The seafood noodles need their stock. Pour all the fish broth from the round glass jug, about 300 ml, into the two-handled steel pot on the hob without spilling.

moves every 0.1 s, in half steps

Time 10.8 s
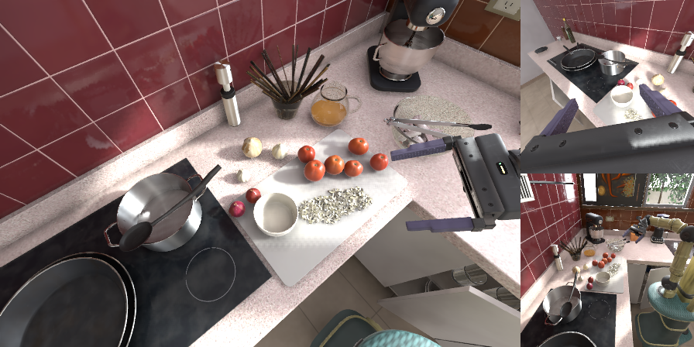C558 R550589295411545509507493600110e585565213

hold
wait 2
Re500488500
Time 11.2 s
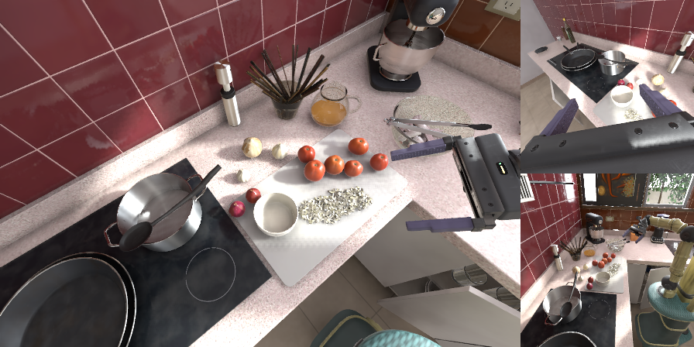C558 R550589295411545509507493600110e585565213

Re500480500
R500502500e500476500
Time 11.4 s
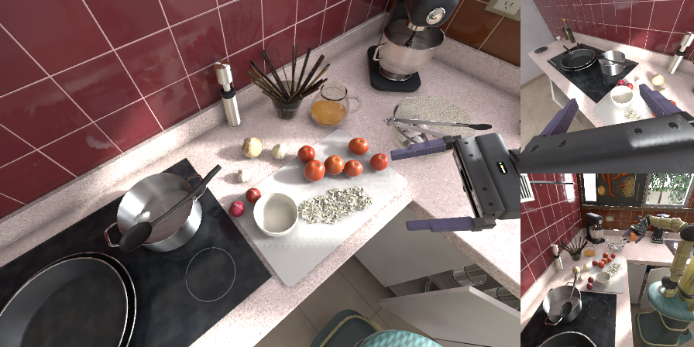C558 R550589295411545509507493600110e585563213

Re500474500
Re501470502
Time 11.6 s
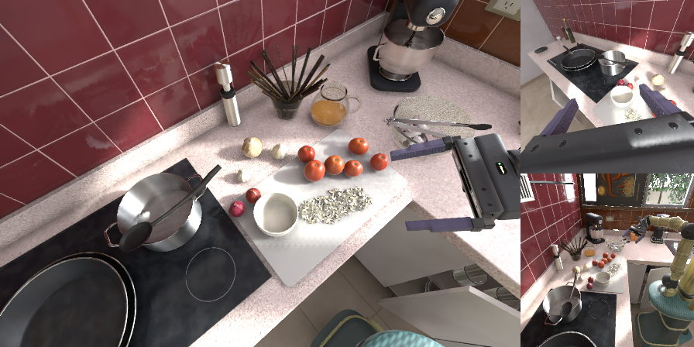C558 R550589295411545509507493600110e585560213

Re499466503
Re500462504
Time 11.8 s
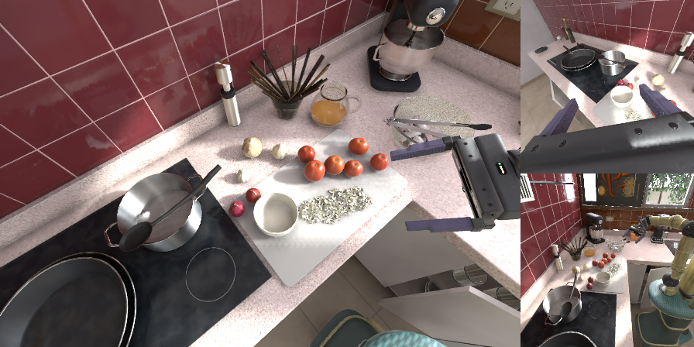C558 R550589295411545509507493600110e584557213

Re500460504
Re499460507
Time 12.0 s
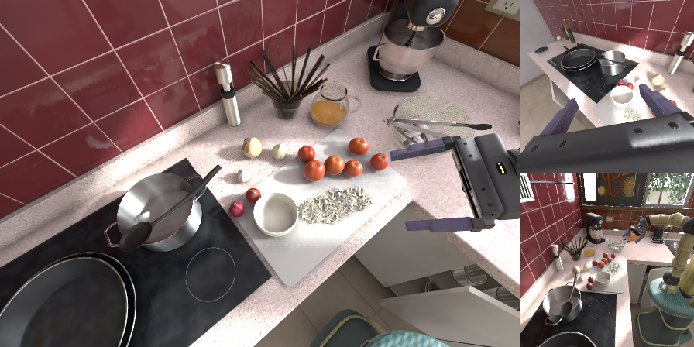C558 R550589295411545509506493600110e584552213

R501500502e499460507
Re500460509
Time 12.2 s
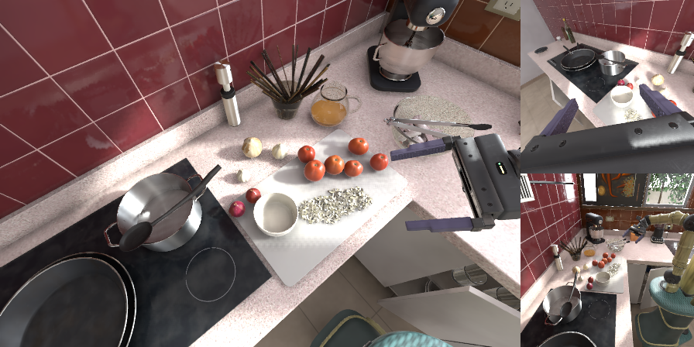C558 R550589295411545509507493600110e584548214

Re498460510
Re498460510
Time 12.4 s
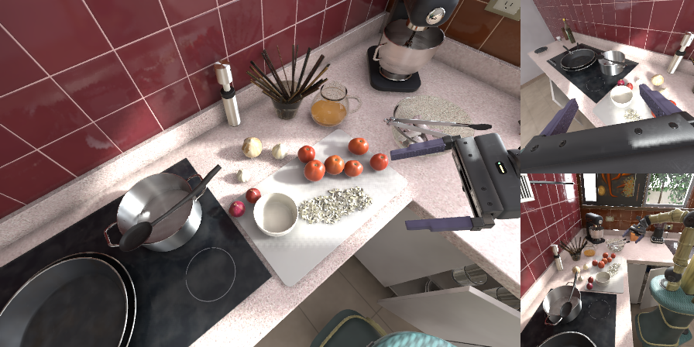C558 R550589295411545509507493600110e584543215

Re499460512
Re500460513
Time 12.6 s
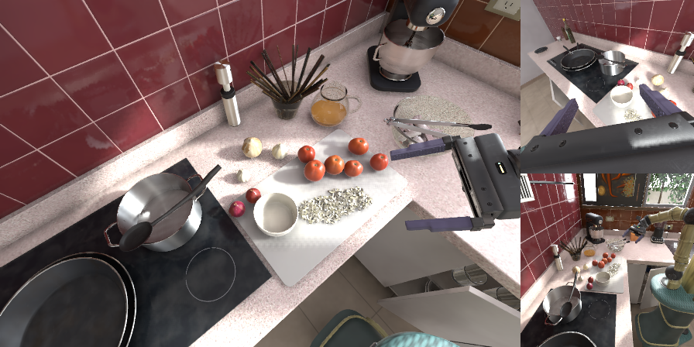C558 R550589295411545509507493600110e584539217

Re498460514
R500498500e498464514
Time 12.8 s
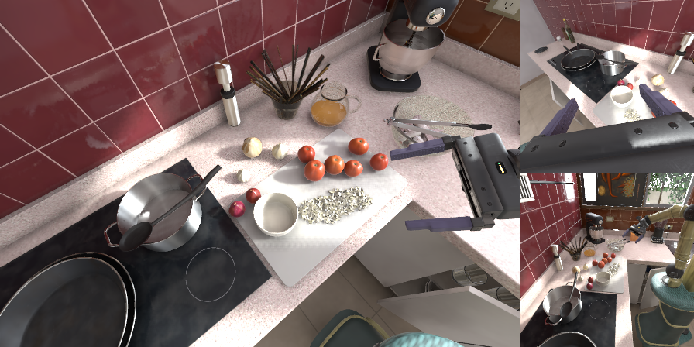C558 R550589295411545509506493600110e584535218

Re499470512
Re498478510
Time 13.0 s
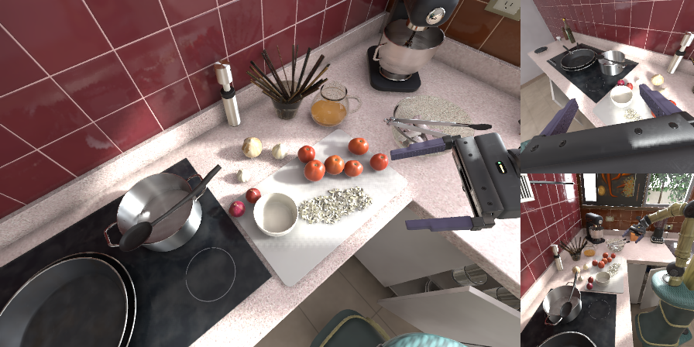C558 R550589295411545509506493600110e584531220

R500498500e499482507
Re500488504
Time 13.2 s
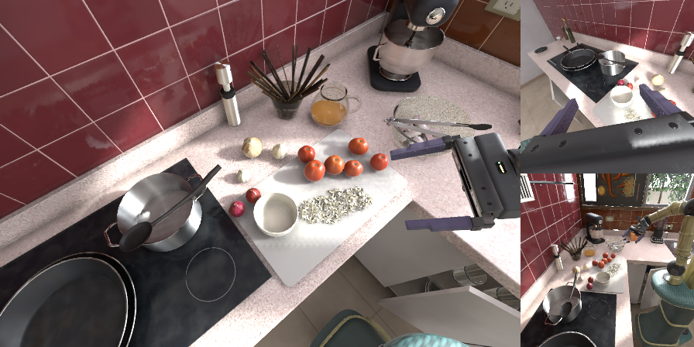C558 R550589295411545509506493600110e584529221

hold
hold
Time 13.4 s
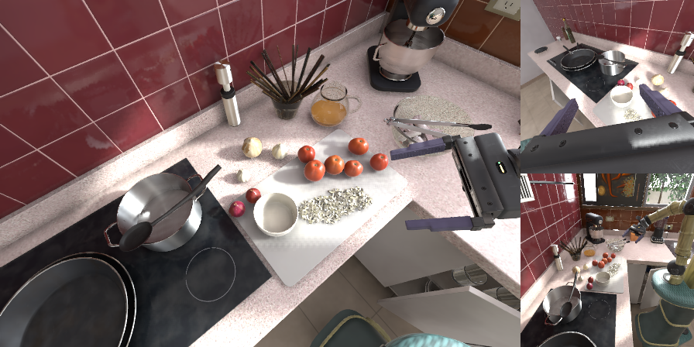C558 R550589295411545509506493600110e584528221

hold
R502502508500502500500
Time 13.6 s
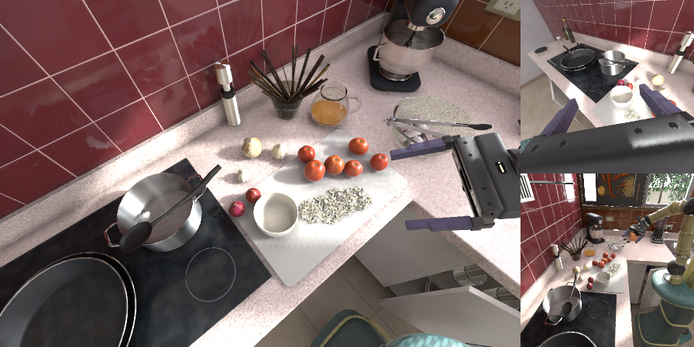C558 R550589295411545509506493600110e584529221

R505508520500504500500
R510516538500508500500
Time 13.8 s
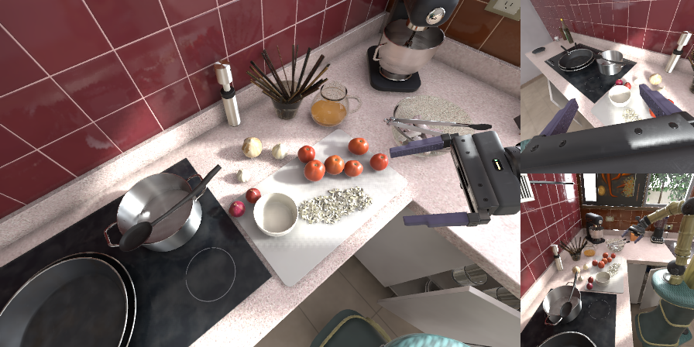C558 R550590297411545510508493599110e584529223

R513524554497512499500
R517534572497518499500
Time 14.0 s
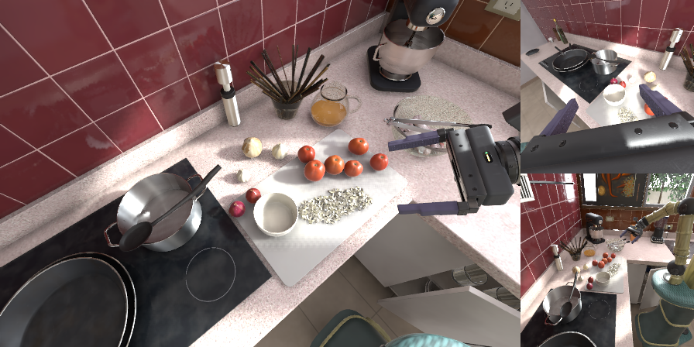C558 R552594305412546515514494599110e583529227

R521542588496522497500
R524546595496522497500
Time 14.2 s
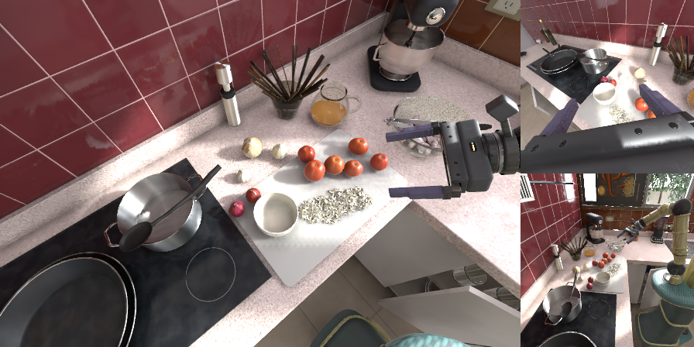C558 R554599315414547521522495597110e583531235

R526546599497524499500
R526546599497524499500
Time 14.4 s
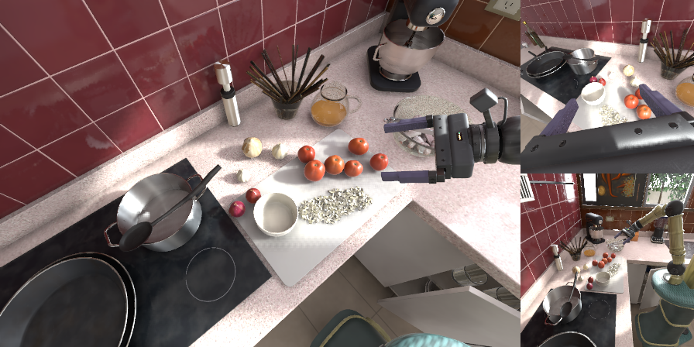C558 R557604326417547528530496595110e582534244

R525546597496524497500
R524548599496524497500
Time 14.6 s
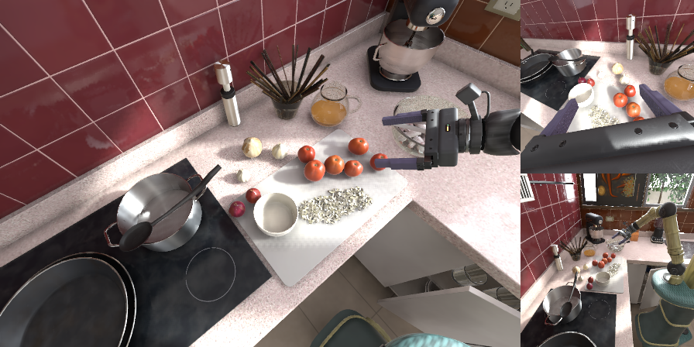C558 R560609336420549535538497592110e582537252

R524548599496524497500
R526546599497524499500
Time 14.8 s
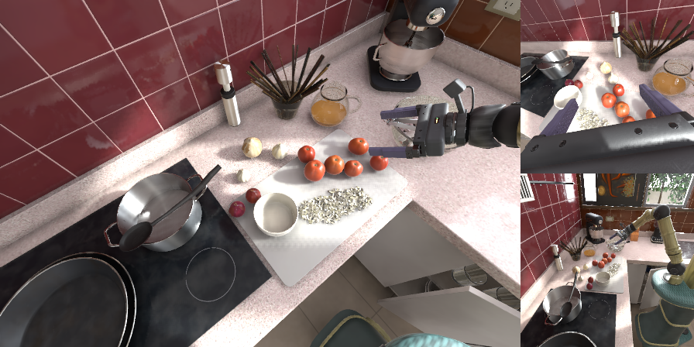C558 R562615347424550541546498589110e582541260

R526546599499526498500
R526546599498526496500e490544565
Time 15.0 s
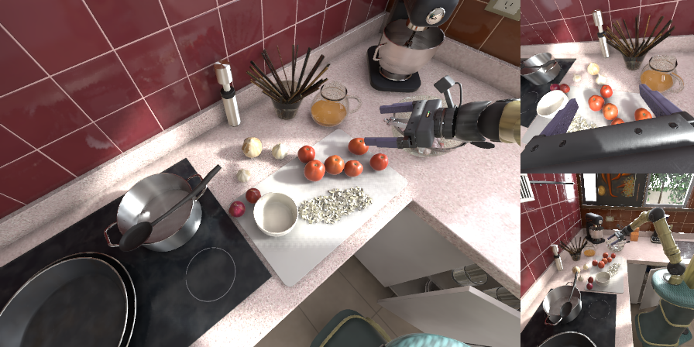C558 R565620358428551547554499584110e582546267

R525546597496524497500
R525548597496524497500
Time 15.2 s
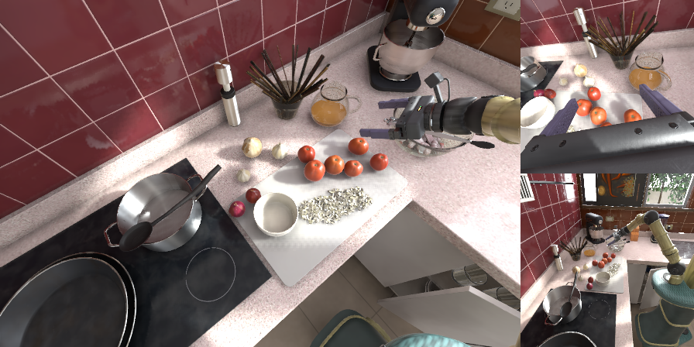C558 R568626368433553552561500579110e581551274

R528546598497524499500
R526544594497524499500
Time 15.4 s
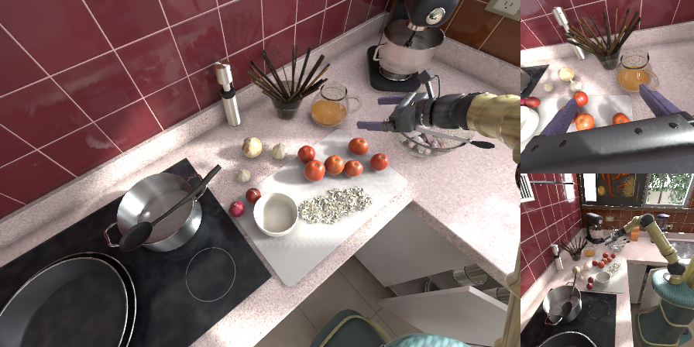C558 R571631379438554557568500574110e581558281

R524544590499522498500
R520536577499520498500
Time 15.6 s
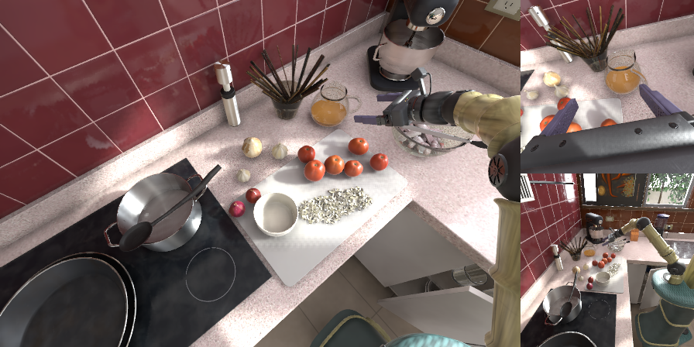C558 R573636389443555561573500568110e581564287

R517528561499516498500
R511516541499510498500
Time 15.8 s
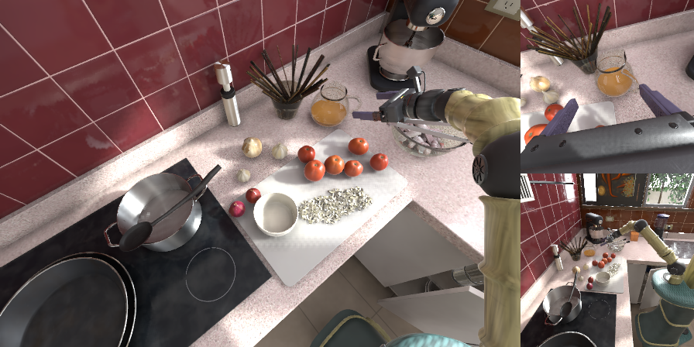C558 R575639394447556564577500564110e581569291

R507508523500506500500
R504502512500504500500
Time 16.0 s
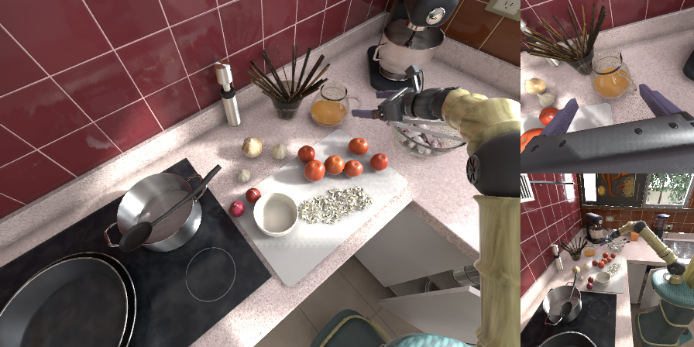C558 R576640397448556564578500563110e581572292

R502500504
hold
hold
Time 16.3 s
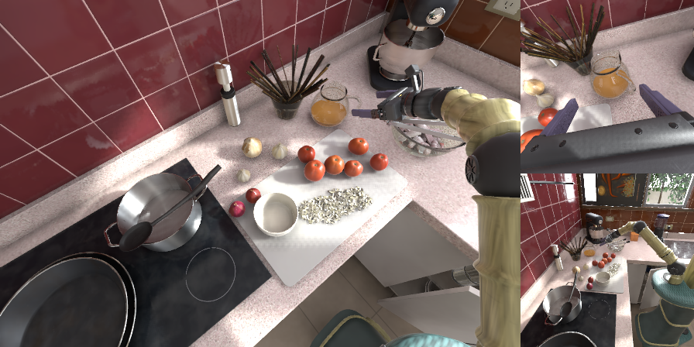C558 R576640397448556565578500563110e581572293

hold
hold
R501502502499500498500
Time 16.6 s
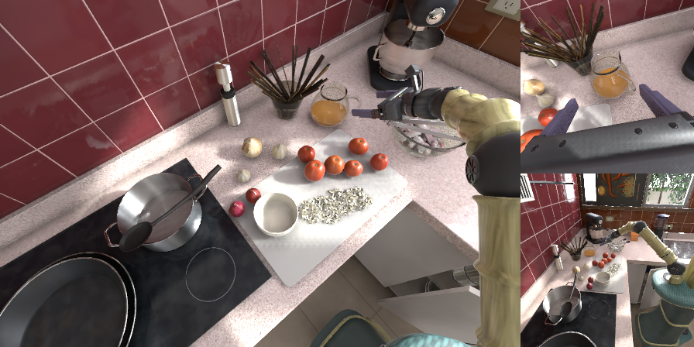C558 R576640397448556565578500562110e581572292

R502508504496500496500
R502518508488500490500
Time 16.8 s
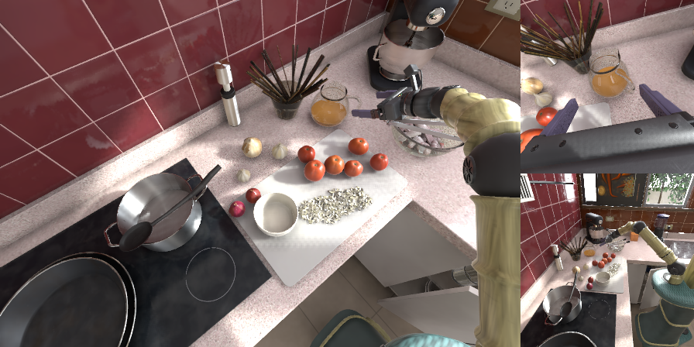C558 R576641397450559563578500562110e581573293

R502526513482500486500
R504536518479500484500
